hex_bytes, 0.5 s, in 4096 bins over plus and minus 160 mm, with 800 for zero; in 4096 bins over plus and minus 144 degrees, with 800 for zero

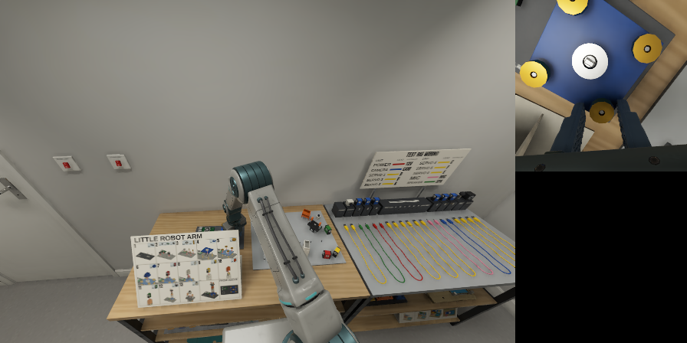R -112 789 543, 1 100 0, 78 0 63, 34. Base. Camera 858, 0 57 82, 100 0 0

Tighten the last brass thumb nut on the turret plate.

7F77F98027FF7FE499B08800800800
